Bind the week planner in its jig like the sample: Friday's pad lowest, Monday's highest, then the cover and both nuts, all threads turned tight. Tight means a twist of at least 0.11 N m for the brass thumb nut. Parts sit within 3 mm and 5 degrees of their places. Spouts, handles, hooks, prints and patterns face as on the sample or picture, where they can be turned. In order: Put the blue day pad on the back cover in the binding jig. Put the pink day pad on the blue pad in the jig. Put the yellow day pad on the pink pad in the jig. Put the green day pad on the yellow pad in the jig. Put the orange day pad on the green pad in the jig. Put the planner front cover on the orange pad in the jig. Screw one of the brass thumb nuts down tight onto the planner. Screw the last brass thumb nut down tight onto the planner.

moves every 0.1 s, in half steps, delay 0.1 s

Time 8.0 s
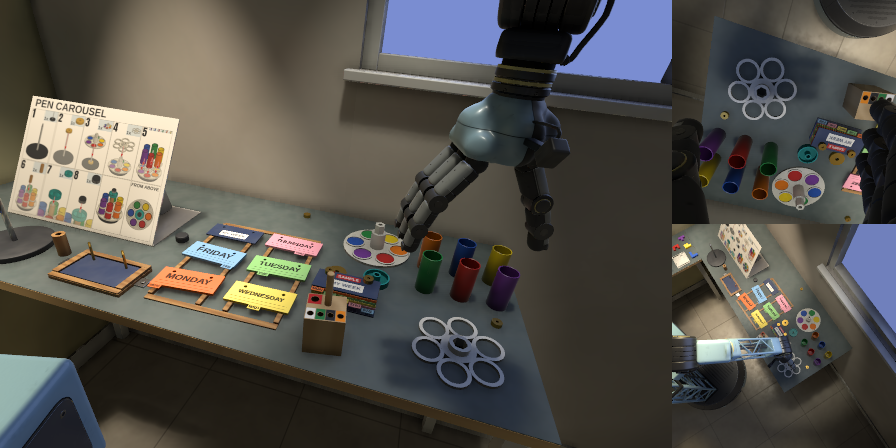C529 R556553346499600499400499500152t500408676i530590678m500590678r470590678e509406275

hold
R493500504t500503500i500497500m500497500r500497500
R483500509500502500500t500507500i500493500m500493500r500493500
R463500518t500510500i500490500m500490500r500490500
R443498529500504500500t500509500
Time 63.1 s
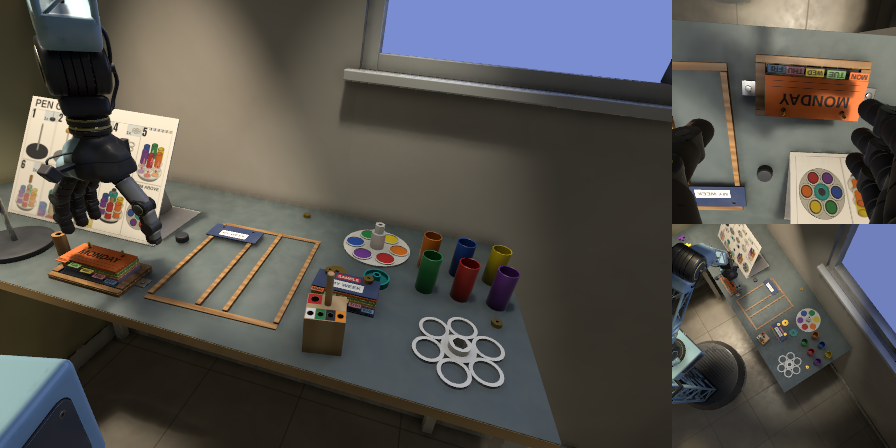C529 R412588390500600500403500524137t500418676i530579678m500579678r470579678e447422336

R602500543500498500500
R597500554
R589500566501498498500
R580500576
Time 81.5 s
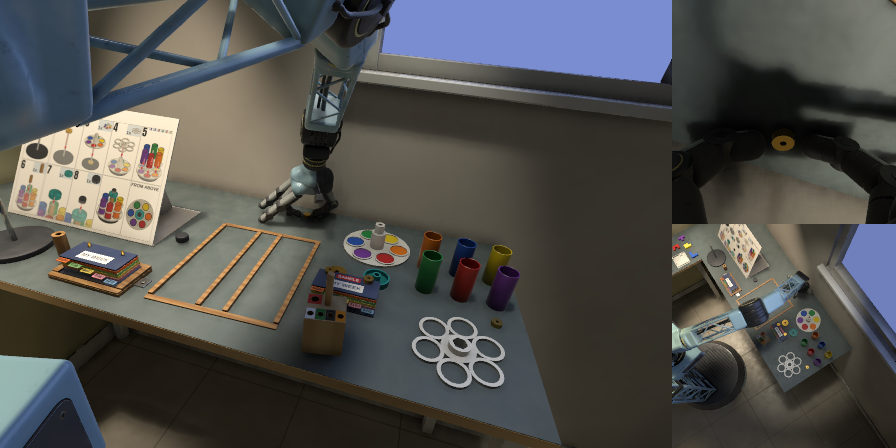C529 R493616466492597523402497478030t500472657i530625657m500526660r470623658e504483354

Rm500498500
Rt500503501m500495500
hold
R498506499t500504500m500495500
Rm500495500
Rt500503500m500495500
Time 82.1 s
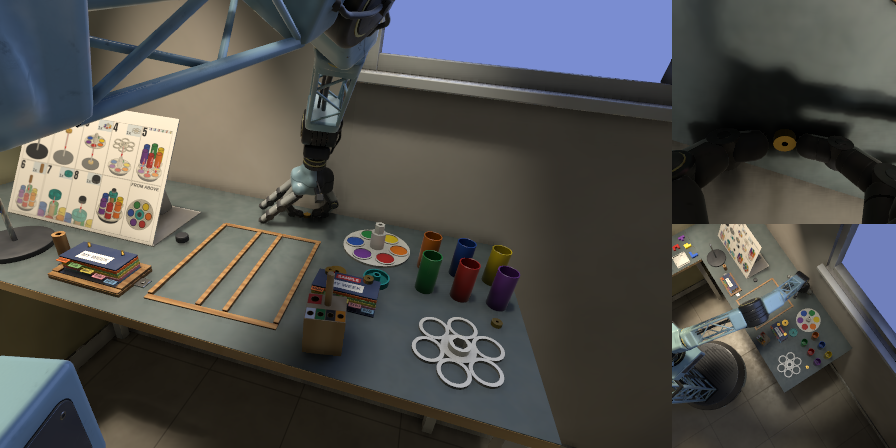C529 R493616466492597523402497478021t500475657i530625657m500520660r470623658e504484354

Rt500503501m500495500
Rt500503501m500495500
Rt500499500i500499501m500499499r500501499
Rt500500499i500495504m500498499r500498501
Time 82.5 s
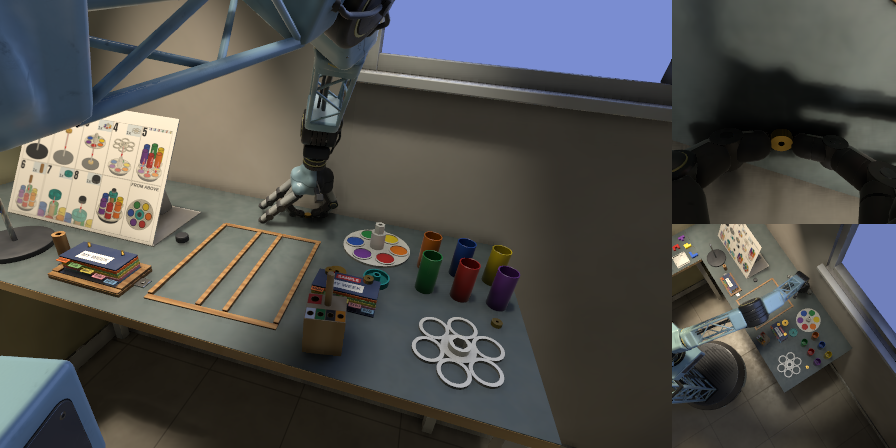C529 R493616466492597523402497478017t500477657i530625657m500517660r470623658e504484354

R498504499i500494505r500496503
R498496499t500502500i500493506m500497499r500496503
R500486500i500492506
R500470500
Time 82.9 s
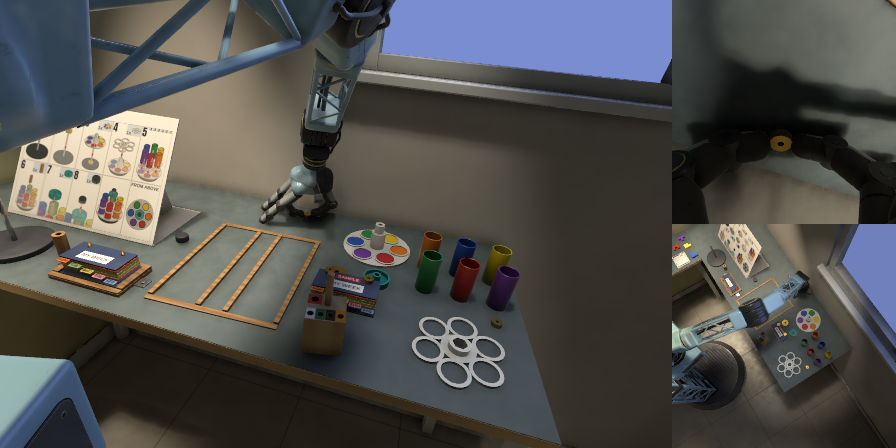C529 R493615466491597522402496478017t500476657i530619661m500516660r470614666e504483354

R501454498i500493505m500497499r500503498
R499432498i500495504
R493418494500496500500
R478424481500486500500
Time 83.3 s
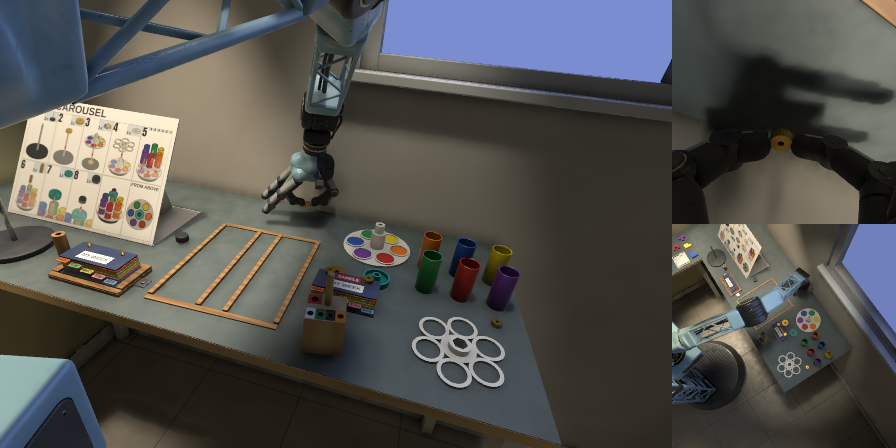C529 R492602465491597523403497477017t500476657i530612667m500516660r470616665e505473351

R462446466498476499500
R451472454498468499500
R444490448498464501500
R439498444499462502500
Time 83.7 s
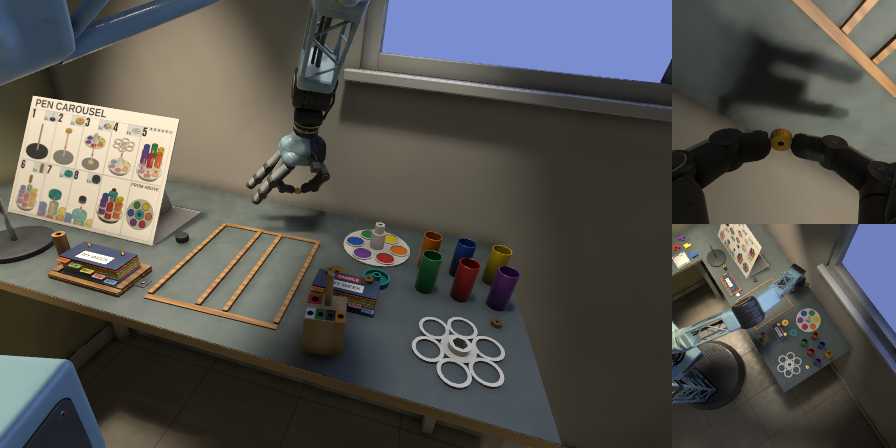C529 R483594456487597520410497457017t500476657i530611668m500516660r470616664e507464346

R439500444500462500500
R439500444498462499500
R439500446498462501500
R441502445498462501500
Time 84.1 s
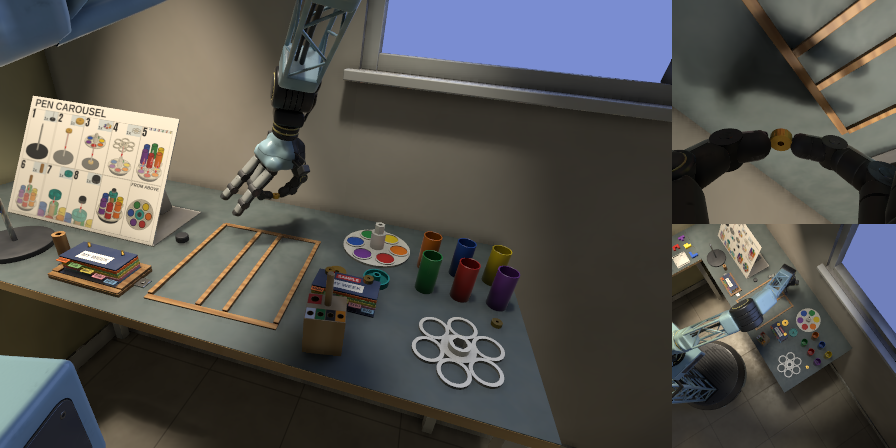C529 R469594444482597516426497433017t500476657i530611668m500516660r470616664e509460342

R439502444499460502500
R439500444500460500500
R439500444498462499500e511500493
R439500446498462501500e509502497
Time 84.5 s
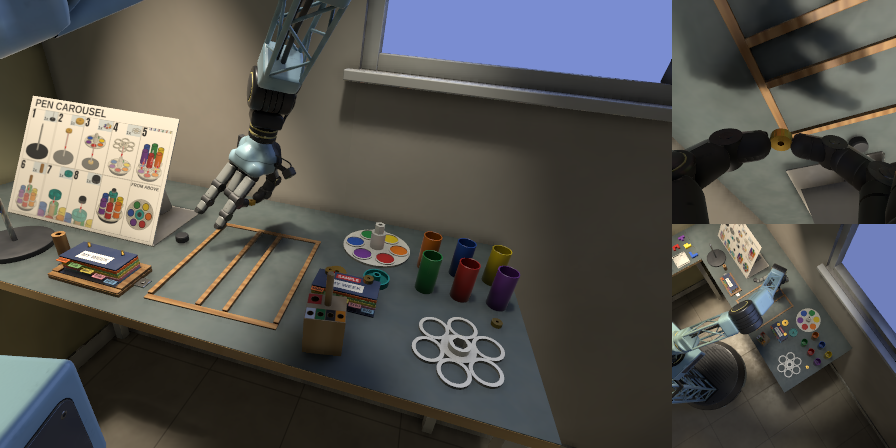C529 R456594432479597510448497415017t500476657i530611668m500516660r470616664e511458340

R441500447498462501500e505500497
R439500446499462502500
R439502444500462500500
R439500444498462499500
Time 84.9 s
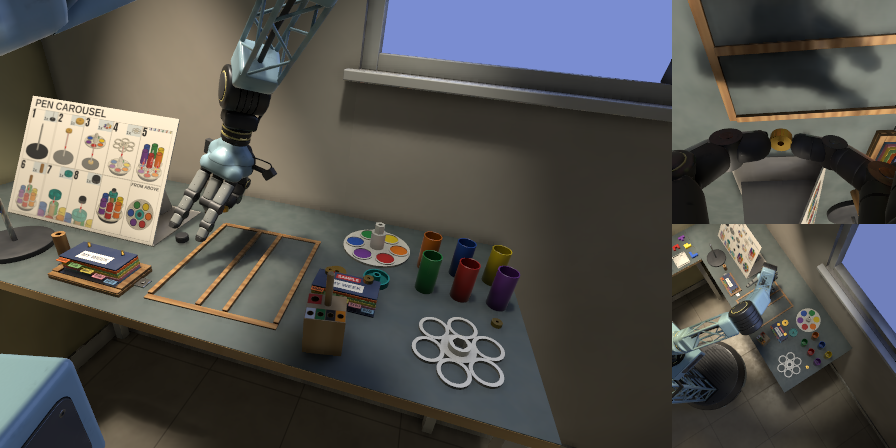C529 R443594421476597504474497403017t500476657i530611668m500516660r470616664e510458340

R439500444498462499500
R439500446499462502500
R439500444499462502500
R437500444498462499500
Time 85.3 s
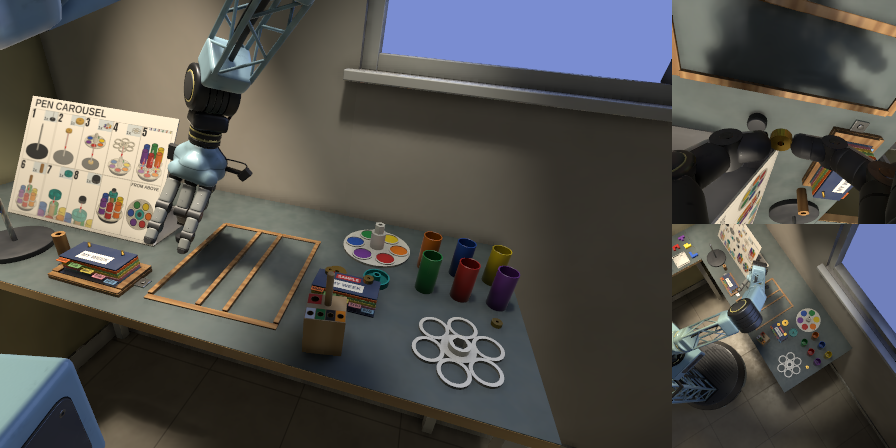C529 R430594409476597496503497400017t500476657i530611668m500516660r470616664e508457341

R437500446498462499500
R439500446498462499500
R441500447500462500500
R442500449500464500500
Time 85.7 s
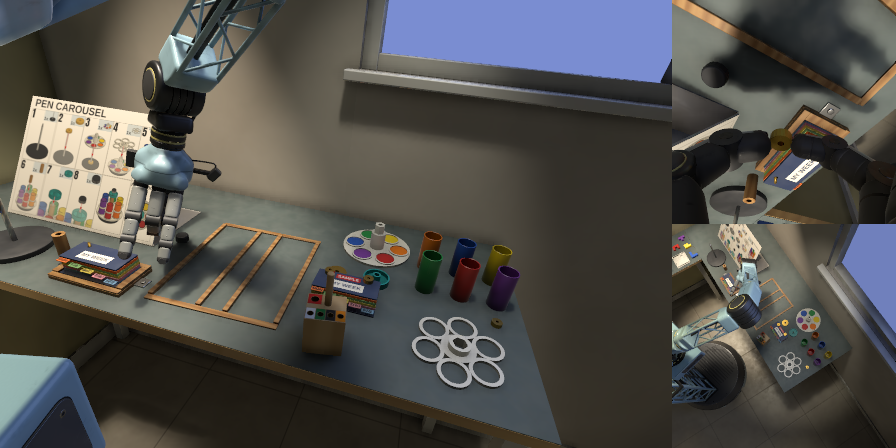C529 R417594397479597490531497405017t500476657i530611668m500516660r470616664e503457345

R446504451498468501500
R456508460498472501500
R463514468500478500500
R473518478500484500500e487518515
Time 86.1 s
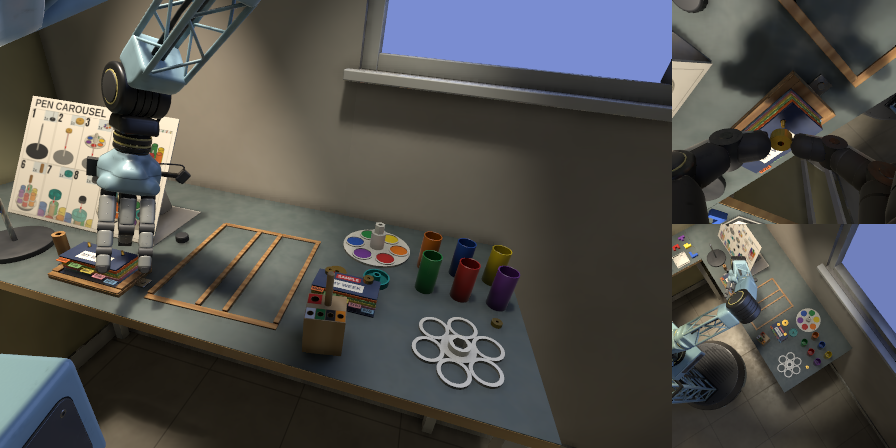C529 R407596388481597485550497414017t500476657i530611668m500516660r470616664e499459348

R484520485500490500500e494520513
R493516494
hold
R500502500
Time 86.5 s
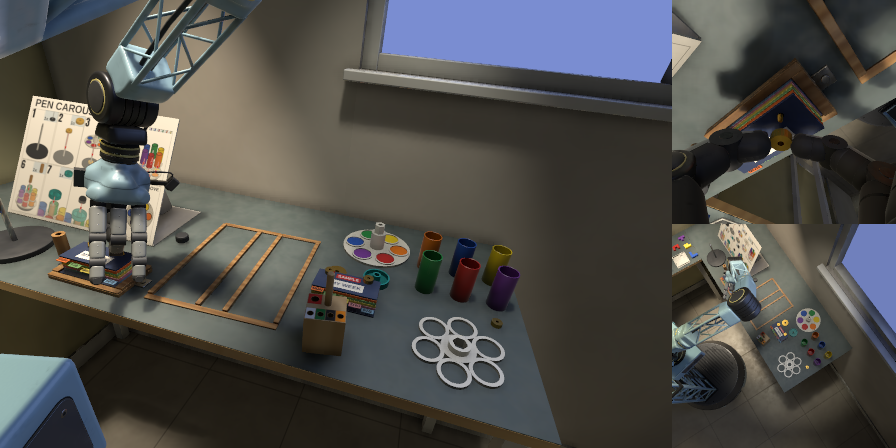C529 R405599386482597484554496416017t500476657i530611668m500516660r470616664e497462350

hold
hold
hold
R504502501502500501500
R507504504505500504500
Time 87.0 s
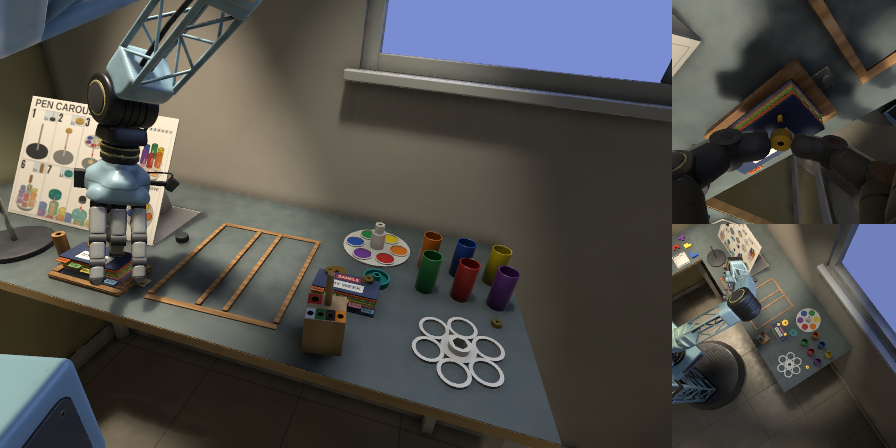C529 R405599386482597484554497416017t500476657i530611668m500516660r470616664e498462350

R508506507507500504500
R508508507506500502500
R505510504504500501500
R502510501
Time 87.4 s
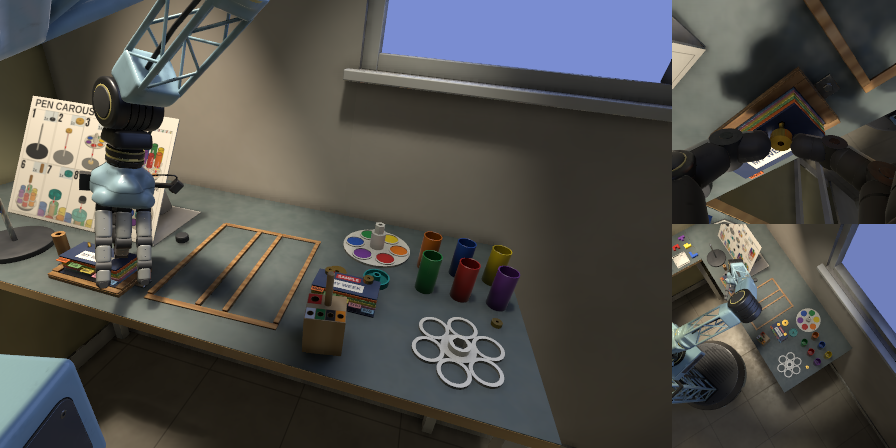C529 R407601387480597488554501416017t500476657i530611668m500516660r470616664e499462349

R502508499
R500508500
R500506500
R500504500
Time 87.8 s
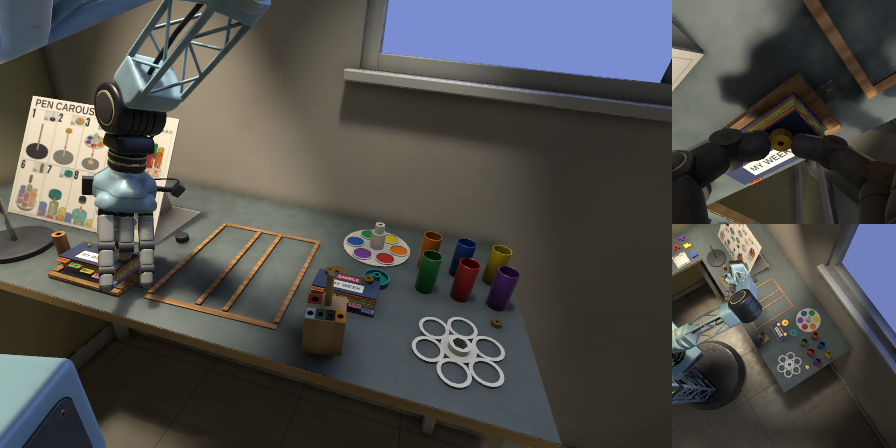C529 R407603387480597489554502416016t500476657i530611668m500516660r470616664e499463350

hold
hold
R500500500501500490500
R500500500503500482500
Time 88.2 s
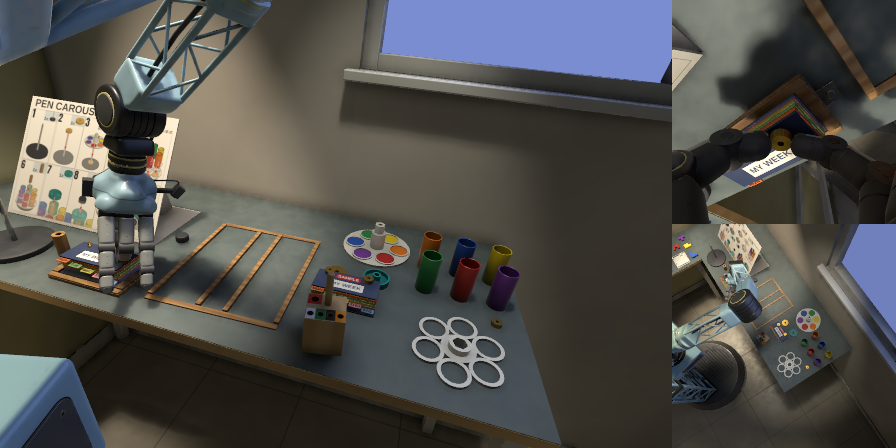C529 R407603387482598489554501416016t500477657i530611668m500516660r470616664e497462350

R496502501502498478500
R498502501503498476500
R498502501503500476500
R498502499502504478500
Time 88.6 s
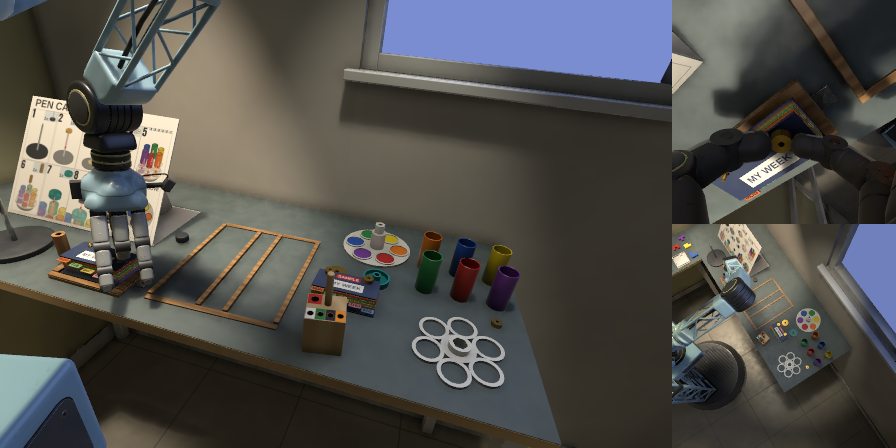C529 R407603388498600491554494416016t500477657i530611668m500517660r470616664e483455353

R498502499500526485500
R498502499500554494500
R501502498501578498500e485484495
R501502498500592500500t500502499i500499501m500497499e476472491
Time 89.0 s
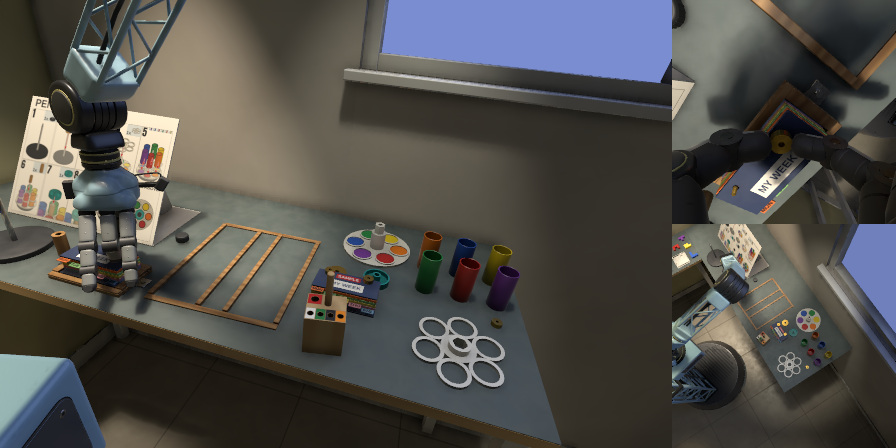C529 R407603388501600491512491401016t500477657i530611668m500516660r470616664e476451353

R500502500499600502500e452456486
R498500499499602502500
R500498500500602500500t500502500i500501499
R502500501500602500500
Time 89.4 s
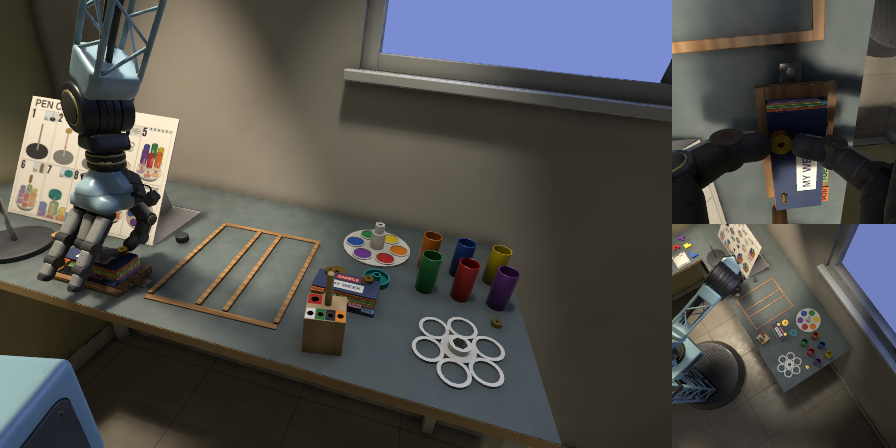C529 R407603387495600492448491415016t500477657i530611668m500517660r470616664e466442350

R500500500499604502500
R500498500499604502500i500499500
R500500500500604500500
R500500500500606500500
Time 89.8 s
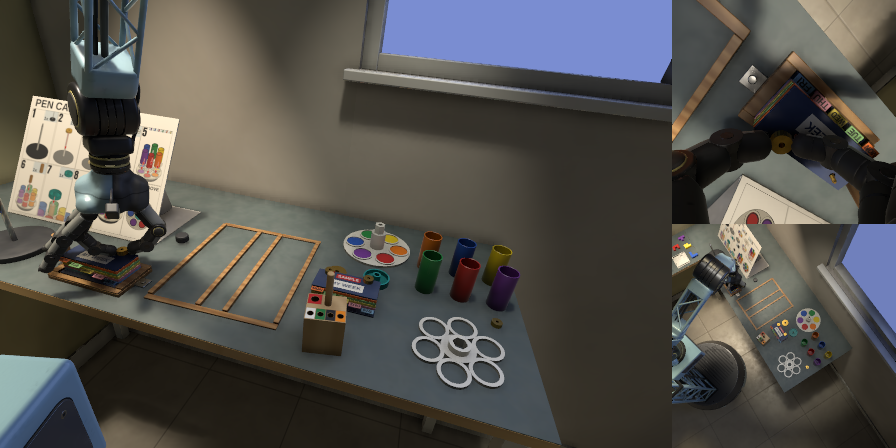C529 R407603388491600498403491476017t500477657i530610668m500517660r470616664e455435347

R500500500500608500500
R502500501499608502500
R500498500501608502500
R500500500505608506500
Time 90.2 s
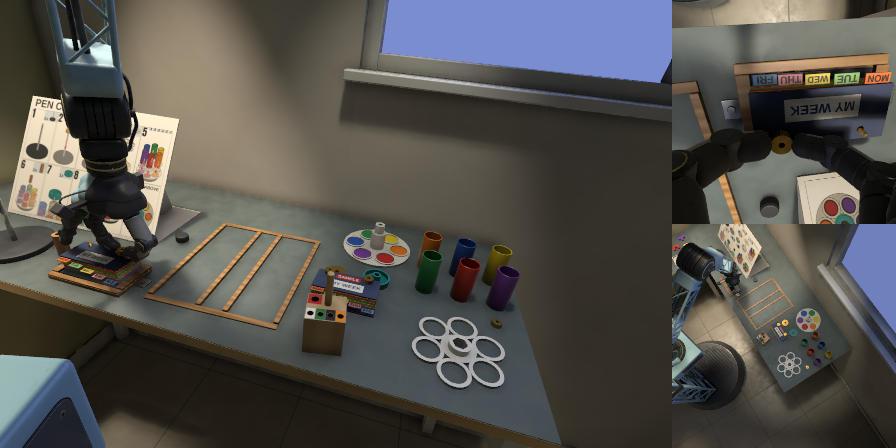C529 R407604388491600505416490554017t500477657i530610668m500517660r470616664e439430342

R500500500508604507500
R502500501510596507500
R500498500509588505500
R500500500506580502500
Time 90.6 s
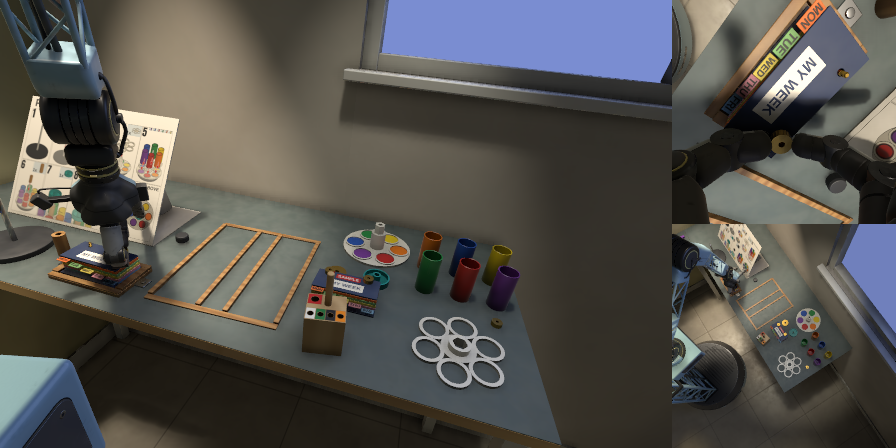C529 R407603389495598517474483595017t500477657i530610668m500517661r470616664e422427337

R498500499502574501500
R498500499498574499500
R500502500498584499500
R498502499496594501500
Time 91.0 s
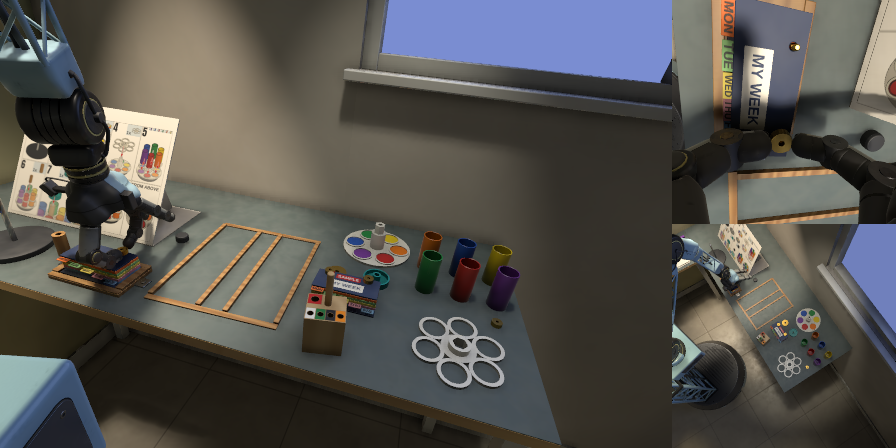C529 R408603389505599517532483593017t500477657i530610668m500517660r470616664e404428332

R499500498493600504500
R501502498489604509500e444526492
R501502498491608510500
R501502498494608505500
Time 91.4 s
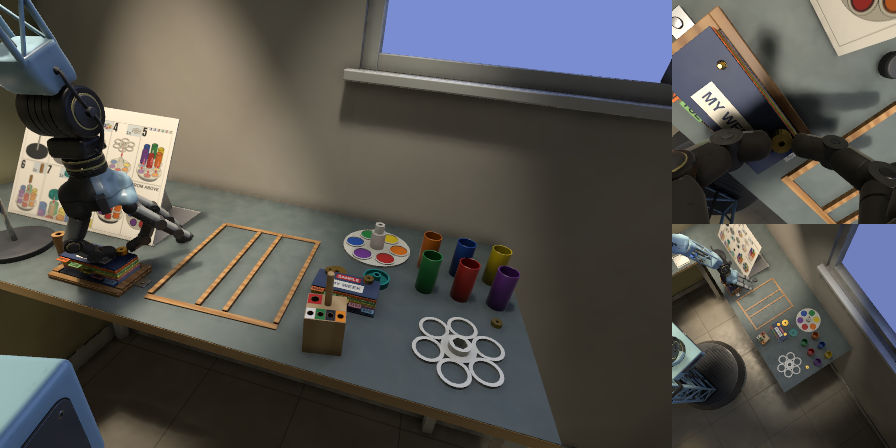C529 R408603388508600504589491544017t500477658i530610668m500517660r470616664e390433329

R498500499499606502500
R499502498500604500500
R501502498500602500500
R500500500500602500500
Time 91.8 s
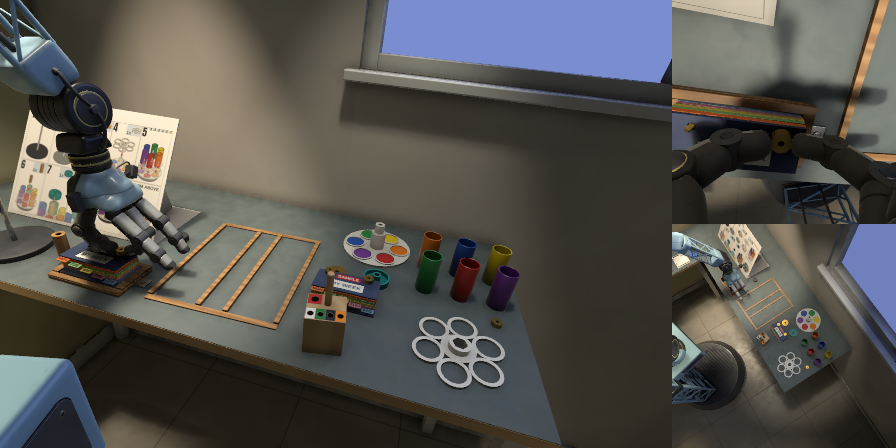C529 R408603388508600497594491468017t500477658i530610668m500517660r470616664e377441325

R500500500500602500500
R502502501499602502500
R501502498499604502500
R501502498499604502500e470532497
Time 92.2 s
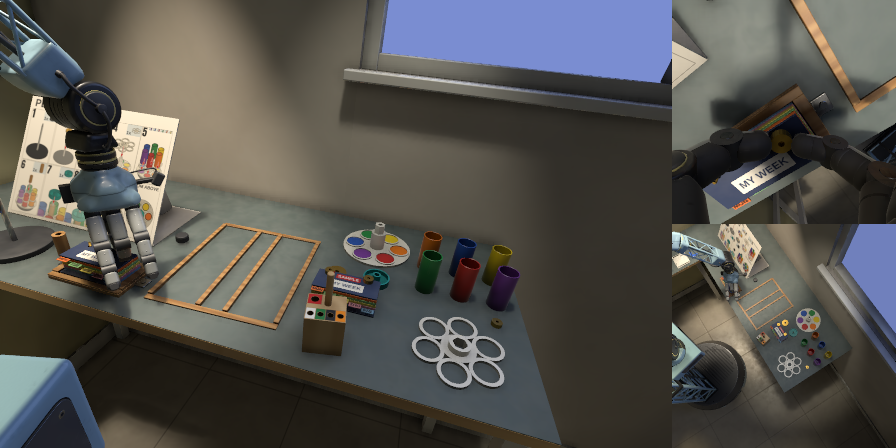C529 R407603387504600492545491411017t500477658i530610668m500517660r470616664e369447324

R501500498500594500500e464536494
R501502498500578500500
R500502500500554500500
R502500501499524502500
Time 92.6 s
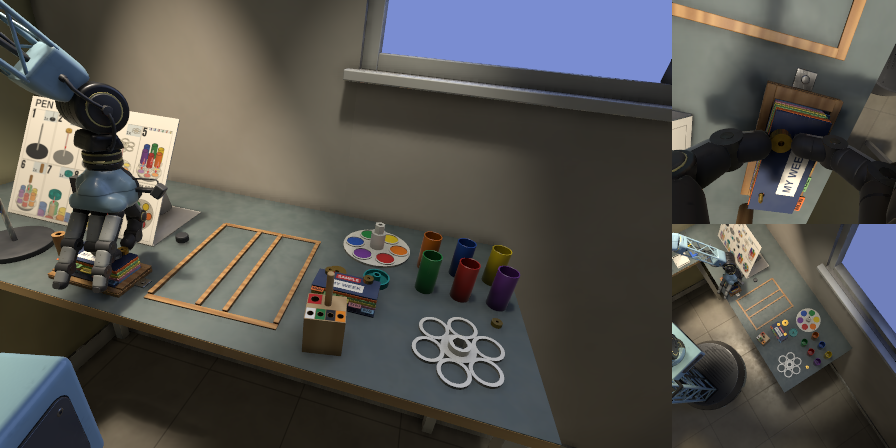C529 R407603387499600491488491401017t500477658i530610668m500517660r470616664e364453323

hold
R502500499500500500500
hold
hold
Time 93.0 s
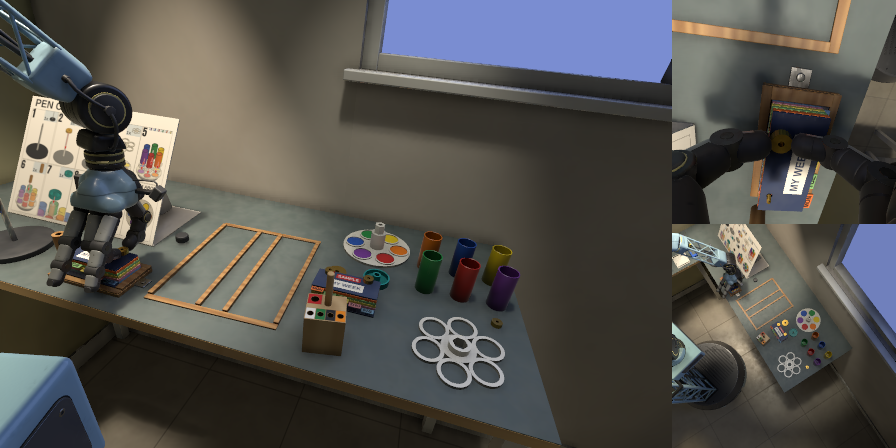C529 R407603387499600491485491401017t500477658i530610668m500517660r470616664e364453323

hold
Rt500501500m500498500
R500500500500494500500t500499500m500499500
R500498500500474500500m500501500e501500498
R502498501500448500500t500499500
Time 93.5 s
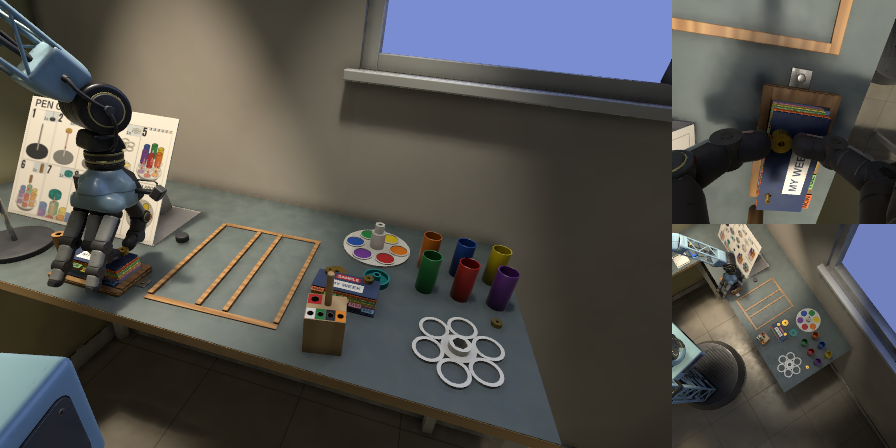C529 R407603387500600491499491400018t500476658i530610668m500517661r470616664e364452323

R502500501500424500500t500499500m500501500
R502500501500410500500t500498500m500502500
R500498500501402498500t500497500m500503500
R500498500501400498500e519474499
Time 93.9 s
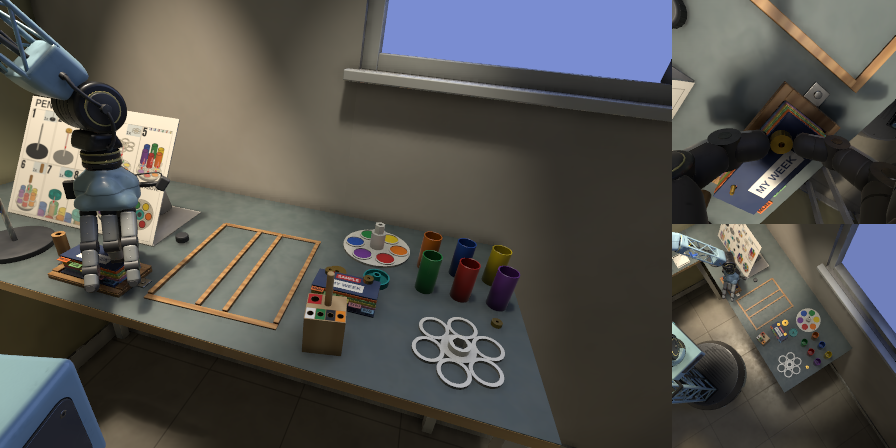C529 R408603387505600492554491416022t500474658i530610668m500519661r470616664e369448324

R500498500501402498500t500499500i500505496m500504499r500503497
R502500501500402500500t500501500i500510493m500502499r500506495
R500500500500402500500t500502500i500510493r500505496
R501498502501402498500i500508494
